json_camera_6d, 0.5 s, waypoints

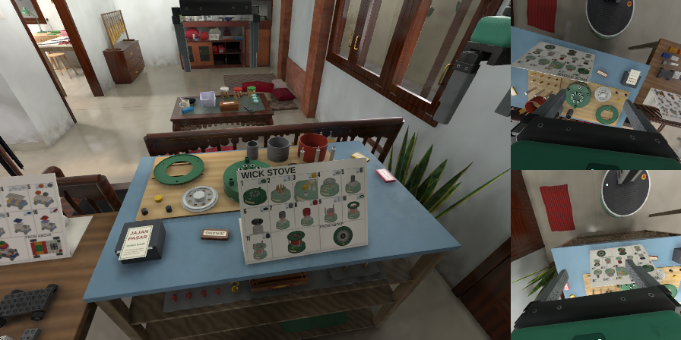R 340 -91 356, 0 79 62, -97 14 -18, 110. L -64 -199 427, 0 79 62, -97 14 -18, 110. Base. Head -13 38. Camera 691, 0 -79 -62
{"right": {"position": [0.340, -0.091, 0.356], "rotation": [0.224, 0.599, -0.768, -0.975, 0.138, -0.176], "gripper": 0.110}, "left": {"position": [-0.064, -0.199, 0.427], "rotation": [0.224, 0.599, -0.769, -0.975, 0.138, -0.176], "gripper": 0.110}, "base": [0.000, 0.000, 0.000], "head": [-0.225, 0.662]}

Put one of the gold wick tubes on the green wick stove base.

{"right": {"position": [0.344, -0.091, 0.359], "rotation": [0.224, 0.599, -0.769, -0.975, 0.136, -0.178], "gripper": 0.110}, "left": {"position": [-0.061, -0.200, 0.429], "rotation": [0.224, 0.599, -0.769, -0.975, 0.136, -0.178], "gripper": 0.110}, "base": [0.070, -0.105, -0.098], "head": [-0.226, 0.662]}
